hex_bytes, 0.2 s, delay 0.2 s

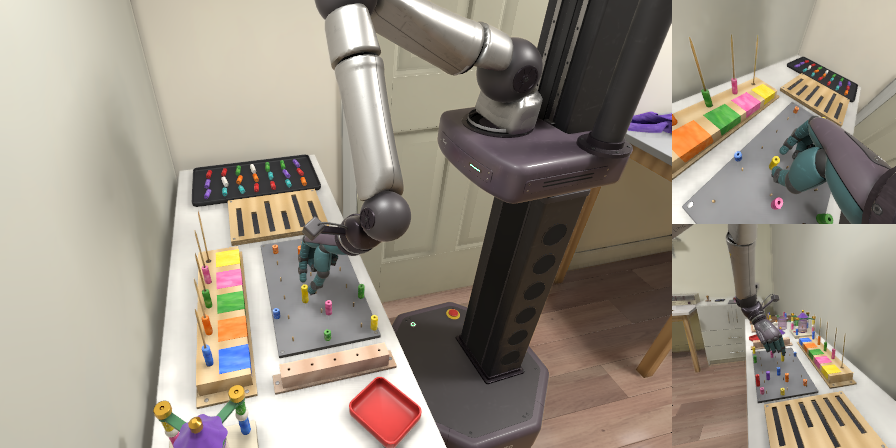R -59 563 591, -30 94 -17, -48 0 88, 11, tips 15 29 124, 15 65 126, 7 43 74, -10 41 66, -21 39 60. Base. Camera 611, -1 59 81, 100 1 0

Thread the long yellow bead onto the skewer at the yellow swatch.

7ED802845800800800E4A800800800800800800800800800800800800800800800800800800
